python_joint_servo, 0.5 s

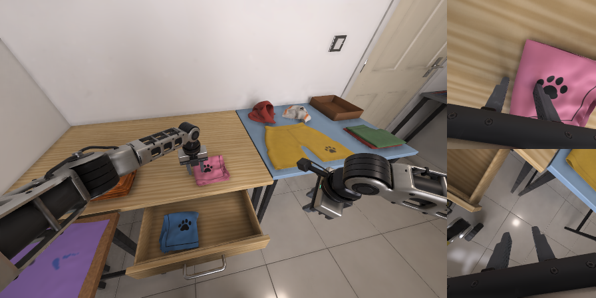R joints 48 72 -66 135 57 -79 3, 350 -258 913, 26 0 -96, 83 -51 23, 36. L joints 65 14 -78 52 67 -79 52, 554 121 814, 0 0 -100, 26 -97 0, 42. Torso joints 450. Base. Head 0 42. Camera 123 0 1330, 74 0 -67, 0 -100 0
right.servo_j([0.838, 1.255, -1.149, 2.348, 0.988, -1.387, 0.046])
right.gripper.move(0.036)
left.servo_j([1.132, 0.249, -1.355, 0.905, 1.173, -1.385, 0.911])
left.gripper.move(0.042)
torso.move(0.450)
base.move(0.000, 0.000, 0.000)
head.move(-0.001, 0.732)

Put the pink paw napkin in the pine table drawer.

left.servo_j([1.131, 0.248, -1.355, 0.903, 1.173, -1.382, 0.910])
left.gripper.move(0.035)
head.move(-0.003, 0.732)
